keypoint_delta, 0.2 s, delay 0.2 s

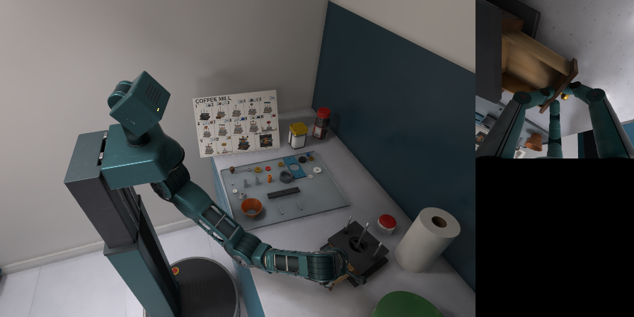R 245 929 437, -2 96 26, -90 10 -43, 17, tips 0 -9 153, 18 11 153, -18 10 152. Base. Camera 991, -3 68 73, 100 4 0

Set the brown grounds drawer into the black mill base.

R538502510487499498515498508t500518490i492495496m508495496 B500500500
